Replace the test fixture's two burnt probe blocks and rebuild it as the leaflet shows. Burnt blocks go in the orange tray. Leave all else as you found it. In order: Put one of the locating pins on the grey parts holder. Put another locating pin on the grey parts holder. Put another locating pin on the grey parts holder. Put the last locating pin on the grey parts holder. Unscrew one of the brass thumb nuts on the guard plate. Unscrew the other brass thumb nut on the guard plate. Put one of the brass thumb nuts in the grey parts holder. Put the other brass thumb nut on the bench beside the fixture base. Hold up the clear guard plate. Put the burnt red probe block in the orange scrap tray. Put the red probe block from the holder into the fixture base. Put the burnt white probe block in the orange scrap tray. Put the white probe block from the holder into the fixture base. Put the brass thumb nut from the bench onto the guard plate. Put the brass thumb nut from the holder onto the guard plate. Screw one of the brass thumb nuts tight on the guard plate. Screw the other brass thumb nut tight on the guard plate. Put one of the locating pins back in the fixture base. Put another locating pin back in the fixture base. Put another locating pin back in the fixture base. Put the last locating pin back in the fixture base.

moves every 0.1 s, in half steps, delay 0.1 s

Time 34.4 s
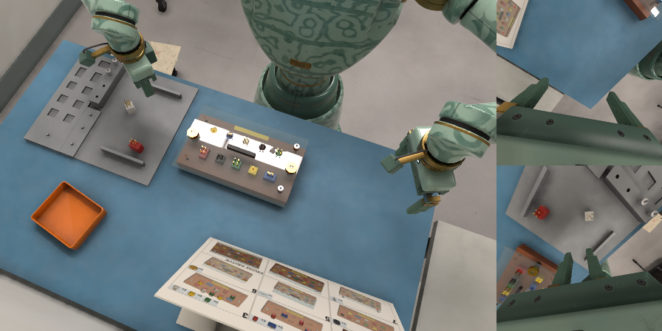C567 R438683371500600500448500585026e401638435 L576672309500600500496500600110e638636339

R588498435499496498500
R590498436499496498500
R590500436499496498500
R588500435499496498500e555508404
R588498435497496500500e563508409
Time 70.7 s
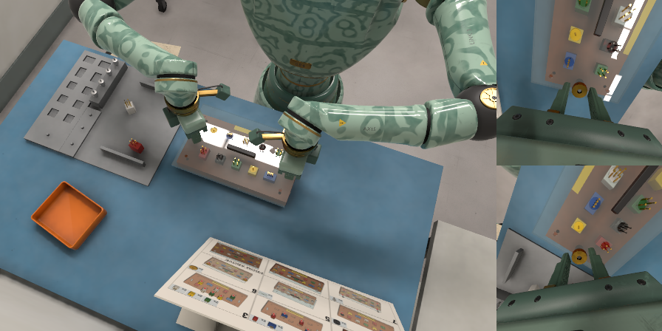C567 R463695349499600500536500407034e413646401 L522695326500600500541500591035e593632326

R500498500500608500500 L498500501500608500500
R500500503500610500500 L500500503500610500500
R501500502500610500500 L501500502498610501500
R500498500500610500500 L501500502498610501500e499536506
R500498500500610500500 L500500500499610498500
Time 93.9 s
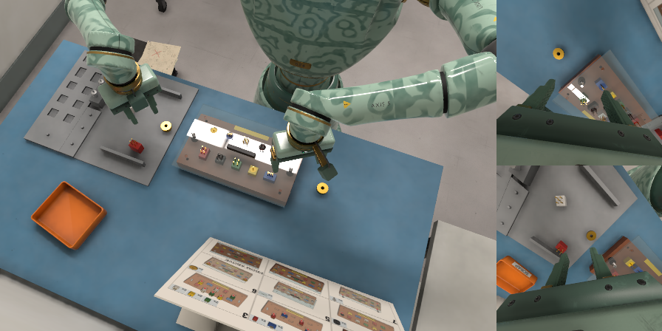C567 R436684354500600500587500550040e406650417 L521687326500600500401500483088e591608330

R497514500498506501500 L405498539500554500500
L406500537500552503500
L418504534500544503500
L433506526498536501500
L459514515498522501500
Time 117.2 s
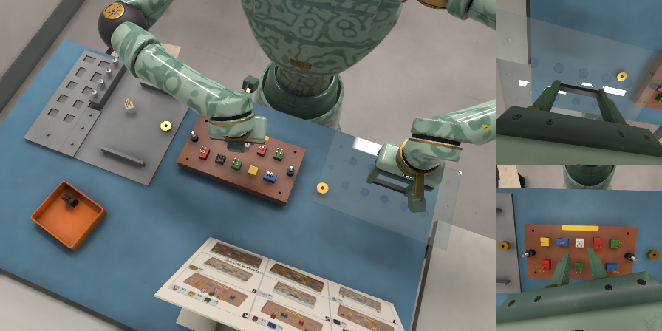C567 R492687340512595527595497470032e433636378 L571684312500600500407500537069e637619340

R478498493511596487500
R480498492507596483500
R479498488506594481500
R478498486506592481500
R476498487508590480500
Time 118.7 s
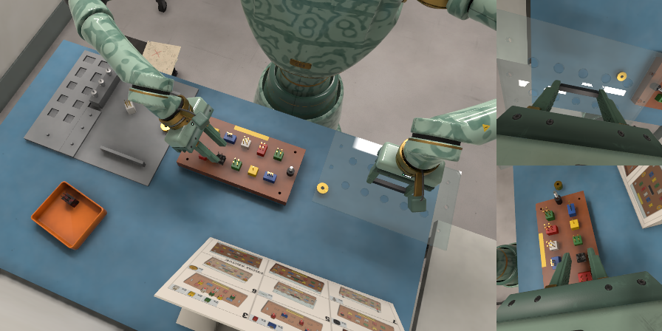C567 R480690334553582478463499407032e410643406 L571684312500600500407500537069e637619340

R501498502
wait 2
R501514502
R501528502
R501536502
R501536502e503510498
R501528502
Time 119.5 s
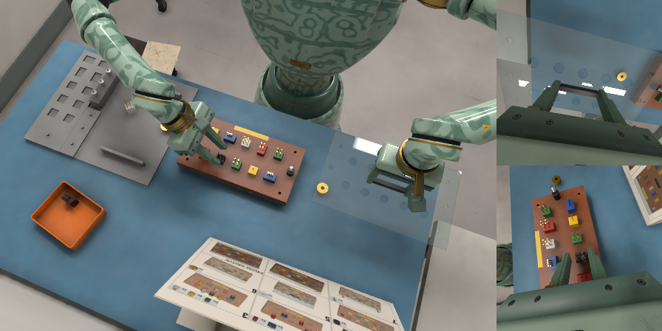C567 R480696334553582478463500407032e410646406 L571684312500600500407500537069e637619340

R500518500
hold
R500502503
hold
hold
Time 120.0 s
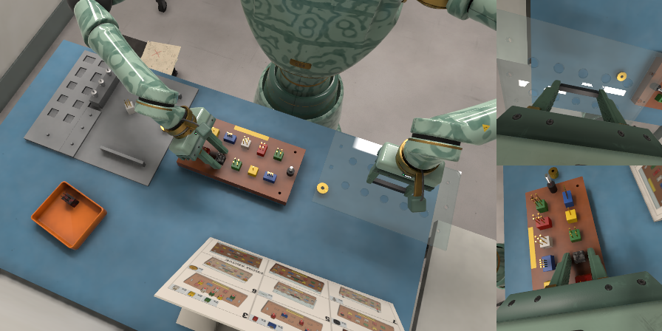C567 R480700334553582478463499407032e411647406 L571684312500600500407500537069e637619340

R500498500500500500468
hold
hold
hold
R501494502
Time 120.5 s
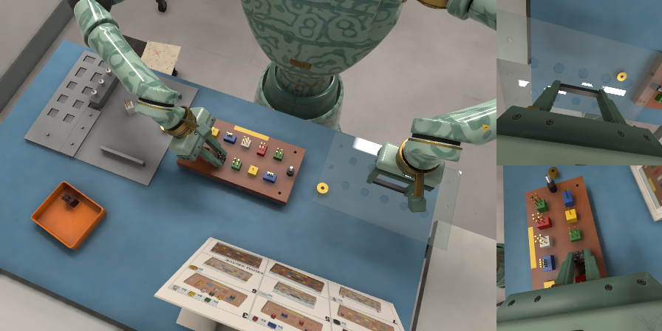C567 R480700334553582478463500407019e411647406 L571684312500600500407500537069e637619340

R501478502
R497460500
R483440493500506500500
R464430484500514500500
R436450472500522500500
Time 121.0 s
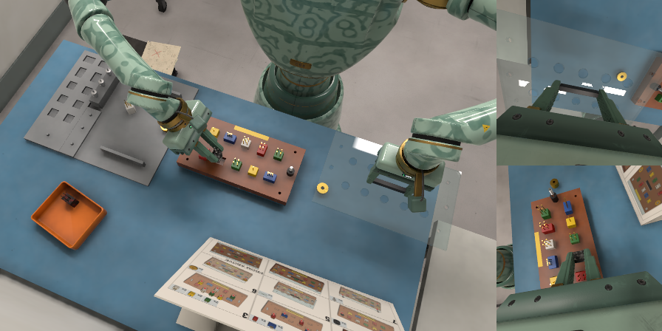C567 R477690333552582476460499409019e410643406 L571684312500600500407500537069e637619340

R411478461500532500500
R400494456500536500500
R399498454500536500500
R400500456500536500500
R398500457500538503500
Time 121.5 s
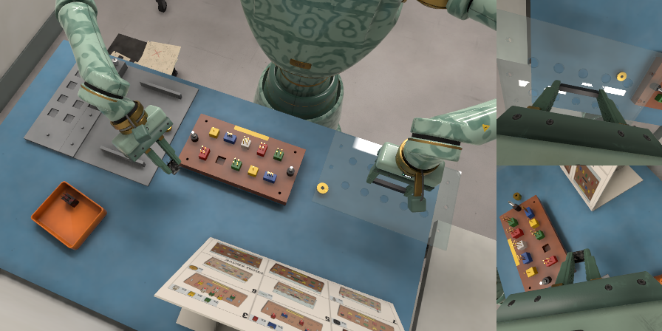C567 R453685322543582462434500425019e407640412 L571684312500600500407500537069e637619340

R397500455500538503500e500490500
R397500455498538501500
R397500455498538501500
R397500456498536501500
R397500455500536503500
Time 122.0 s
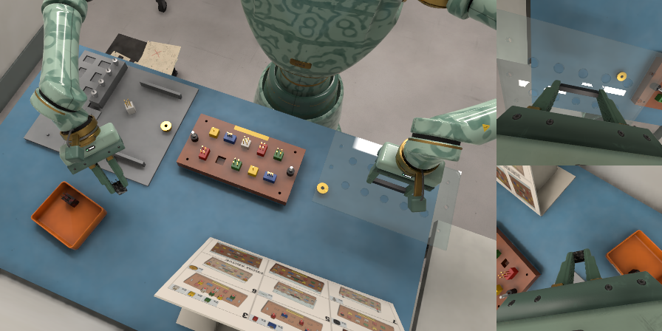C567 R424686310528582450412500452019e407638411 L571684312500600500407500537069e637619340

R399500459500536503500
R410504463498534501500
R426512469498528501500
R454522481500518503500
R483524493
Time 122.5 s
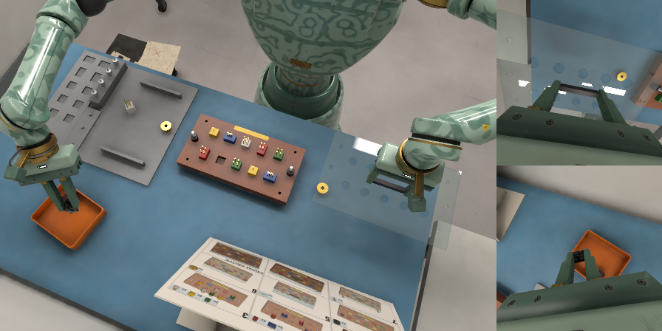C567 R400688300512582444402500480019e412640401 L571684312500600500407500537069e637619340

R496516498
R500504500500500500500
hold
R501498502
hold
hold
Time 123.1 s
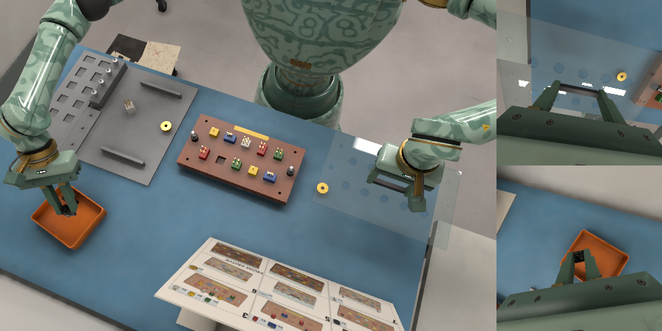C567 R399690300511582444402500480019e413641400 L571684312500600500407500537069e637619340

R501516504
R501534504
R501544504e502514499
R501548502
R501538502
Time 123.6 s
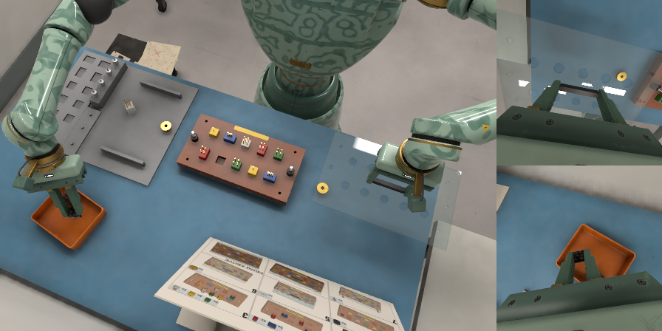C567 R399698300511582444402500480019e413643400 L571684312500600500407500537069e637619340

R501528502
R500520503
R498514501
hold
R501504502
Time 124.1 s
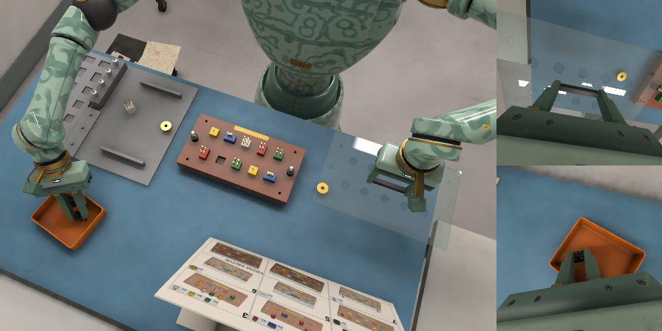C567 R399705300511582444402500480019e415647399 L571684312500600500407500537069e637619340

hold
hold
R501504502500500500514
R501504502500500500512
hold
hold
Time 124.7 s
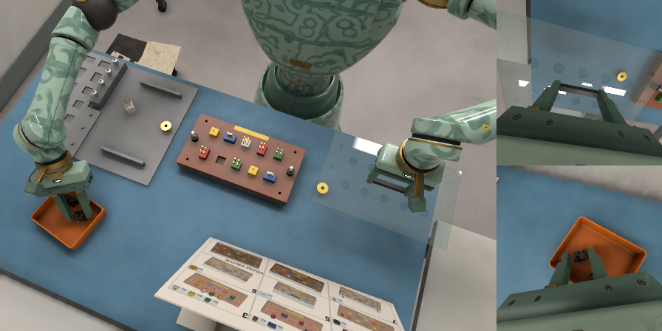C567 R399705300511582444402499481031e415648400 L571684312500600500407500537069e637619340

R500484503
R500464503
R501442504503500500500
R501422509
R509424530507498503500
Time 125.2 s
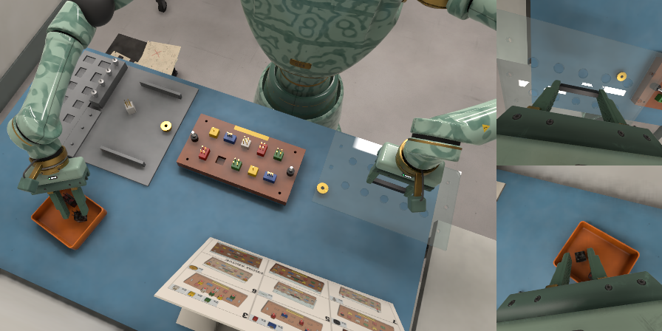C567 R399696301510583444402499481031e412642401 L571684312500600500407500537069e637619340

R516446564515494504500
R522470590521494505500e466462559
R526490602523494505500
R528500605525492504500
R528502605526492506500
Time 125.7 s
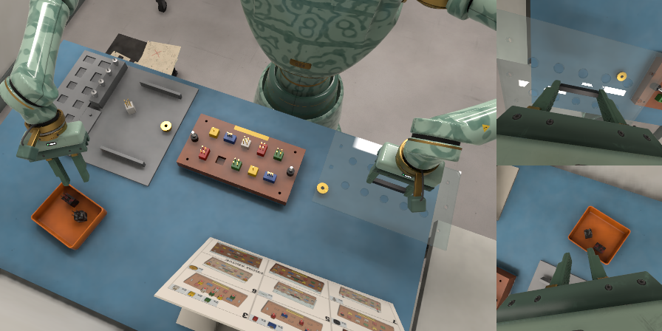C567 R404686318508590456403498477031e405634415 L571684312500600500407500537069e637619340

R527502606526492506500
R527500606526492506500
R528502605526492506500
R528502605526492506500
R527504606526492506500
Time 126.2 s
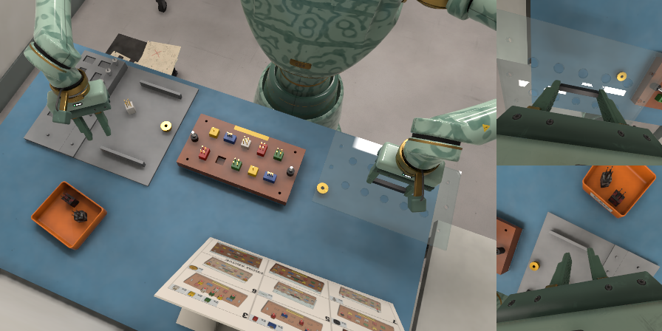C567 R412686346505597478405498470031e401632431 L571684312500600500407500537069e637619340

R527504606526492506500
R525514593523494505500
R518532570520496503500
R511540543513496501500
R504536519
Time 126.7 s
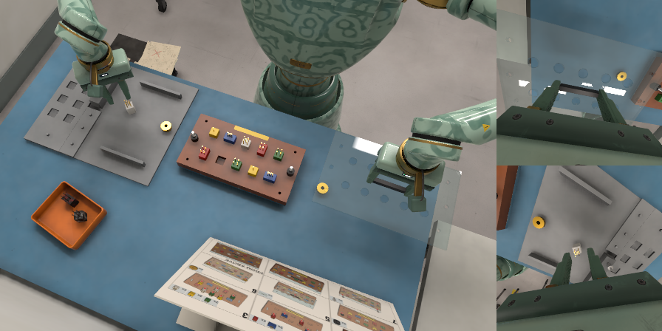C567 R418690371500600498407499464031e401632442 L571684312500600500407500537069e637619340

R502524506
hold
hold
hold
hold
hold
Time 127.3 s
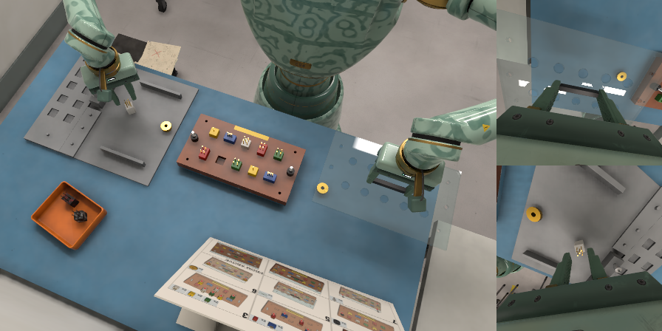C567 R419696373500600501407501463031e401633443 L571684312500600500407500537069e637619340

R498514501500500500503
R497528502e500502497
R500534503e501502494
R501534502e499502496
R501528502
